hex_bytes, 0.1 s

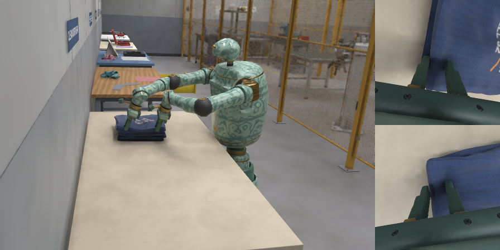R -319 653 1976, -37 93 2, -17 -9 98, 28. L -143 655 2002, -32 92 22, -16 -28 94, 28. Base. Camera 741, 2 30 95, 100 -5 0

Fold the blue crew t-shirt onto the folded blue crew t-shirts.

8017F27F1800800800A6C7FB7F87E97F87F87FDA69800800800
